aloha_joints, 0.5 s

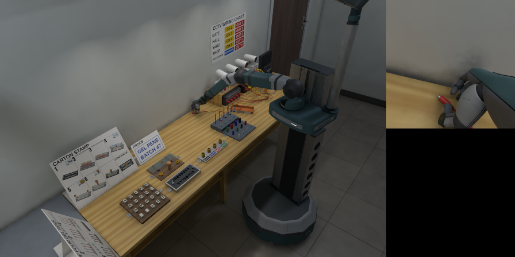R joints 78 87 48 4 29, 250 -731 10, 31 -6 -95, -18 -98 0, 13, tips 17 27 107, 17 67 108, 7 44 74. Torso joints 740. Base. Camera 1312 837 1243, -45 -67 -59, -81 59 -6
[1.356, 1.511, 0.843, 0.076, 0.498, 0.13, 0.017, 0.027, 0.107, 0.017, 0.067, 0.108, 0.007, 0.044, 0.074, 0.740, 0.000, 0.000, 0.000]

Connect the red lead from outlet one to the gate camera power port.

[1.355, 1.561, 0.788, 0.075, 0.495, 0.13, 0.017, 0.028, 0.107, 0.017, 0.067, 0.108, 0.007, 0.044, 0.074, 0.740, 0.000, 0.000, 0.000]
